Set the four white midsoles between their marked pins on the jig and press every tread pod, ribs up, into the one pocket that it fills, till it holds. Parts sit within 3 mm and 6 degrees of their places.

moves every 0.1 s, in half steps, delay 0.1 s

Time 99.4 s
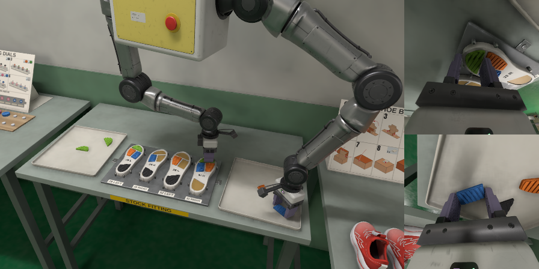C533 R580686421500600500457500590051e611565415 L514679482500600500504500400040e439616511

L495508520
L498514509
L500518503
L501518501
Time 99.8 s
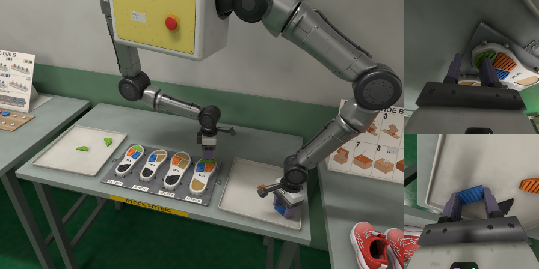C533 R580686421500600500457500590046e611565415 L513680487500600500504500400040e438615513

L500520500
L501520501
L500520503503498500500
hold
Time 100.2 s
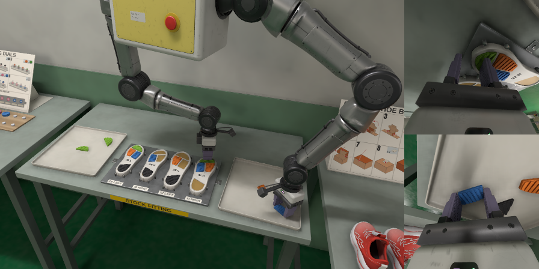C533 R580686421500600500457500590046e611565415 L513680486500600498503498400039e438615513

hold
R500488500 L501502501
R497470500 L499484501506498500507
R490444505500504500500 L487470505506502500500
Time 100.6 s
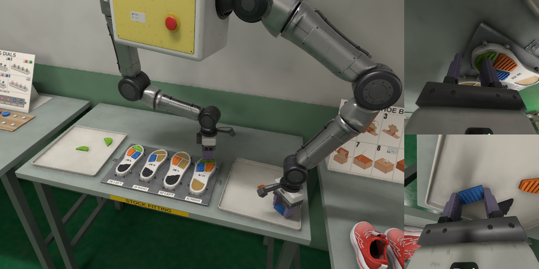C533 R580686422500600500457500590046e611565415 L513680487500600498503498400040e438616513

R475430515500510500500 L468466508503510500500
R448440531500518500500 L433476517500518500500e440494542
R423460546500526500500 L402486527500526500500
R402480557500532500500 L378494535500534500500
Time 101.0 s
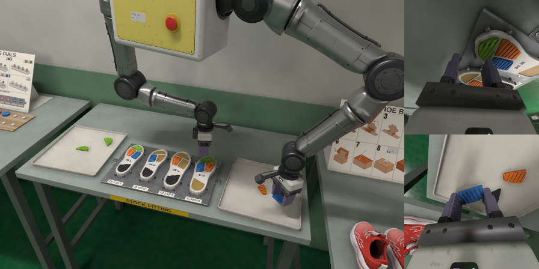C533 R575674424500600500463500593046e614557413 L507674488500600500497500400046e431615517

R394492560500534500500 L370496535500538500500
R394496560500536500500e469574525 L367498535500538500500
R394498563501536501500 L366500537500538500500
R394500563500536500500 L366502537501538501500
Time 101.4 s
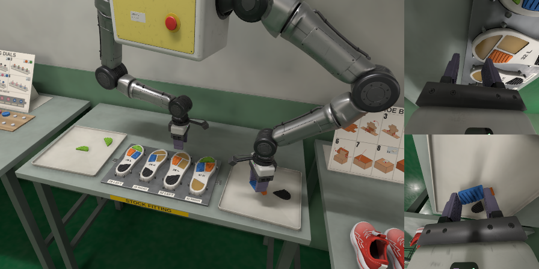C533 R554671436500600500486500599046e609568416 L481673495500600500472500404046e409610530

R394502560499534501500 L367502535501538501500e405438559
R394500560500534500500 L368502534500538500500
R395500561500536500500 L369500537499538501500
R392500561500536500500 L367502536499538501500
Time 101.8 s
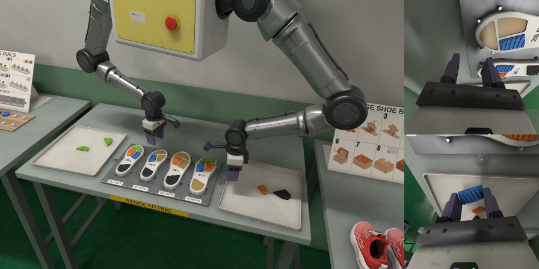C533 R533671449500600500511500599046e598585421 L454673502500600500447501415046e389597542

R394502560500536500500e415576533 L367502535500538500500
R395502561500534500500 L367506535500538500500
R398504561500534500500 L370508535500538500500
R400506555500532500500 L377514534500536500500
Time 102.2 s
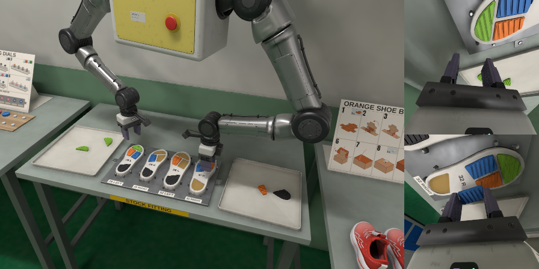C533 R511671461500600500536500593046e581601427 L427674510500600500426500432046e372581549

R412508549500530500500 L389518529500532500500
R435508538500522500500 L419520521500524500500
R461508524500514500500 L450516514500514500500
R486504509 L480510507500506500500
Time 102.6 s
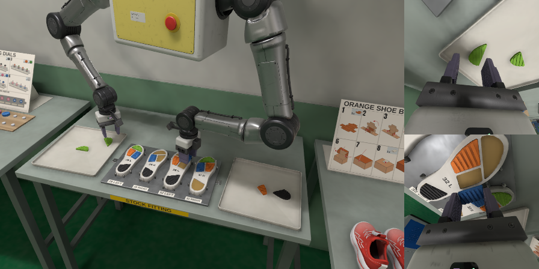C533 R493672472500600500554500584046e563610432 L404677516500600500413500451046e364569550

R496502502
R499500501501500501500 L500502500
hold
hold
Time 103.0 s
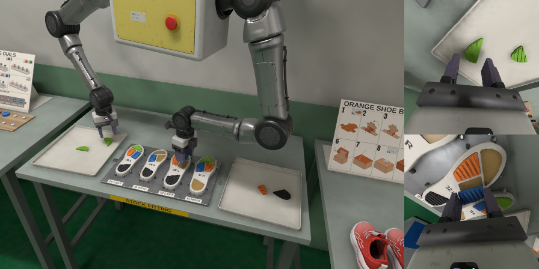C533 R491673473500600500556500583046e560611433 L402678517500600500412500453046e363568550

R501518499 L500516500e513514504
R501534499 L500534500
R501536499 L503538500500498500500
R501524499 L500532497
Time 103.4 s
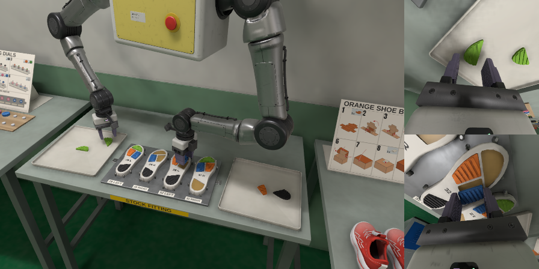C533 R491677473500600500556500583046e560611433 L402682517500600500412500453046e365570551

R499514499 L499520499
R500510500 L500512500500500500472
R500512500 L501506501
R500516500
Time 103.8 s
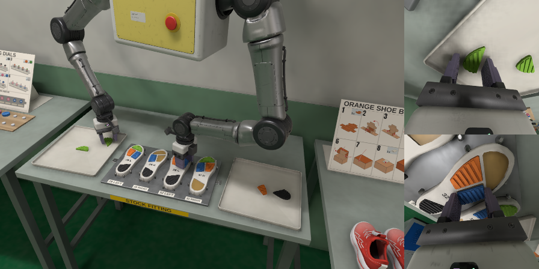C533 R491680472500600500556500583049e559611433 L402686516500600500412500452046e367574550

R500516500
R500516500
R500516500
R500514500500498500510
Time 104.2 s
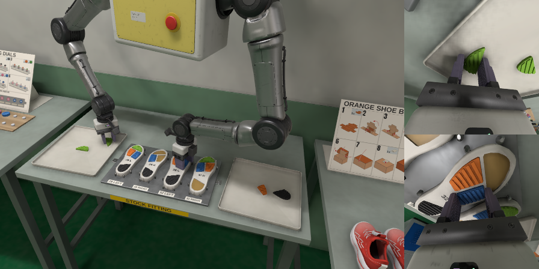C533 R491681473500600500557500582051e558611434 L402687516500600500412500452030e367574549

R500506500500498500507
R501498499e507500507
hold
R500498500
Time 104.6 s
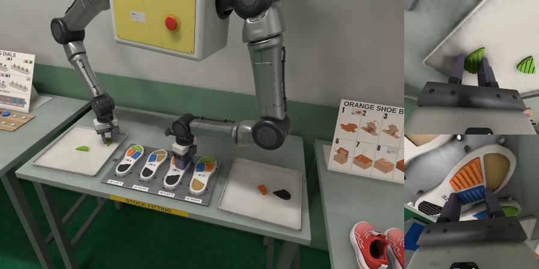C533 R491681472500600500556500583052e558612434 L402687517500600500412500452029e367574550

R500498500
hold
hold
hold
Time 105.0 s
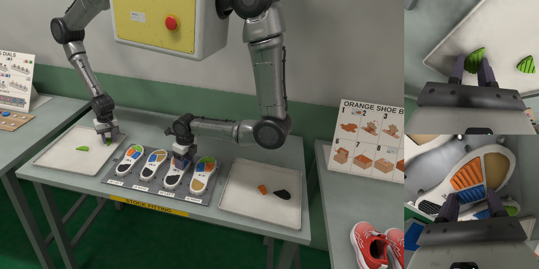C533 R491681473500600500556500583058e559611434 L402687517500600500412500452029e367574550

R500488500 L499486499
R501474499 L501470499
R513468495500496500500 L514446497500498500500
R529472489500488500500 L535432489500494500500
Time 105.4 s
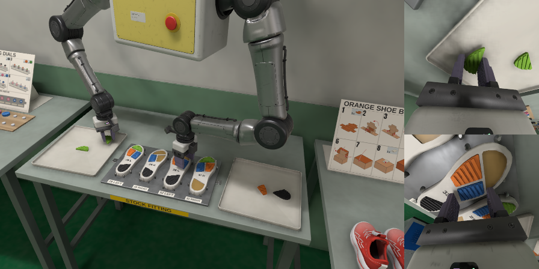C533 R491677472500600500556500583058e560611434 L402683516500600500412500452029e366572550

R561480480500476500500 L570438477500488500500
R588488469500466500500 L599460466500482500500
R612494461500458500500 L626480458500478500500
R620498458500454500500 L635490453500476500500e567588486
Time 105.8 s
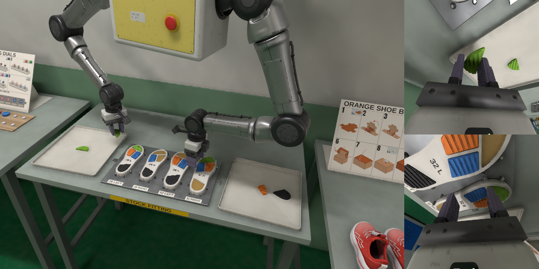C533 R504674468500600500539500592058e572607432 L417672512500600500417500444029e366572550

R621500457500452500500 L638496453500476500500e581594479
R620500458500452500500 L638498456500476500500e588592472
R620500458500452500500 L638500453500476500500e595588462
R621504457500452500500 L637502454500476500500e600584456
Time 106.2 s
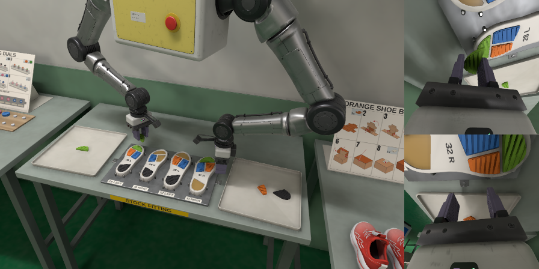C533 R529673459500600500506500600058e593593429 L445671502500600500428500430029e381590546

R623506458500452500500 L637504454500476500500e603576450
R620508458500452500500 L634504455500476500500e607566446
R612512461500456500500 L627506456501478499500e604554443
R600518465500460500500 L613508463501480499500e594542448
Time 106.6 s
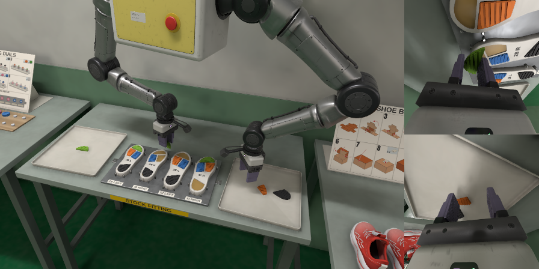C533 R554674450500600500472500596058e608576425 L473671493499600500441500419029e403606536

R572520474500470500500 L582508472500484500500
R545518484500482500500 L550506484499490499500
R520510493500492500500 L522504493
hold
